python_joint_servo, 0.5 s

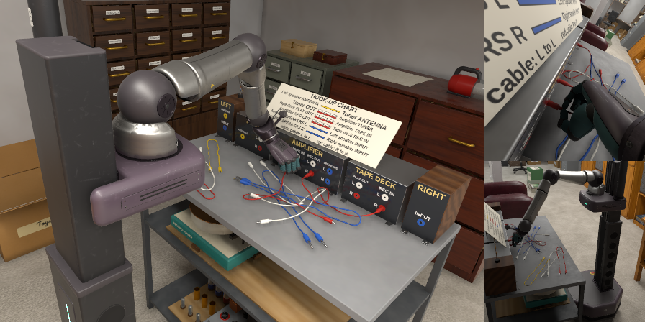R joints -11 82 18 58 108 -62 -22, 673 85 27, 28 0 -96, 1 -100 0, 0, tips 17 37 107, 19 53 109, 7 44 74, -10 40 66, -21 39 60. Torso joints 819. Base. Camera -328 -666 697, 63 63 -46, 73 -68 6
arm.servo_j([-0.193, 1.439, 0.308, 1.020, 1.890, -1.082, -0.390])
arm.gripper.move(0.000)
arm.move_thumb(0.017, 0.037, 0.107)
arm.move_index(0.019, 0.053, 0.109)
arm.move_middle(0.007, 0.044, 0.074)
arm.move_ring(-0.010, 0.040, 0.066)
arm.move_little(-0.021, 0.039, 0.060)
torso.move(0.819)
base.move(0.000, 0.000, 0.000)

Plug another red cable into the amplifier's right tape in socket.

arm.servo_j([-0.192, 1.461, 0.318, 0.953, 1.901, -1.102, -0.439])
arm.move_thumb(0.018, 0.041, 0.105)
arm.move_index(0.020, 0.047, 0.106)
arm.move_middle(0.007, 0.044, 0.073)
arm.move_ring(-0.010, 0.040, 0.064)
arm.move_little(-0.021, 0.039, 0.058)
